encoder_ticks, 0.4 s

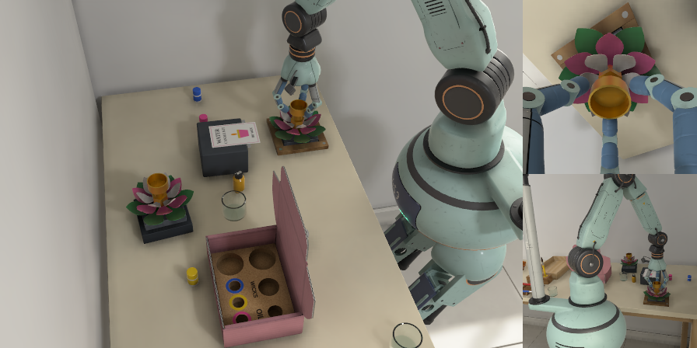R joints 46 22 128 12 26 4, 246 -274 897, -1 0 -100, 50 -87 0, 49, tips 0 -32 146, 28 16 147, -28 16 147. Torso joints 282. Base. Camera 573 826 1830, -15 -68 -72, -98 20 1
2569,2295,3502,2180,2345,2095,49,0,-32,146,28,16,147,-28,16,147,282,0,0,2048

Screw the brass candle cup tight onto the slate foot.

2569,2296,3500,2180,2346,1506,49,0,-32,146,27,16,147,-28,16,147,282,0,0,2048
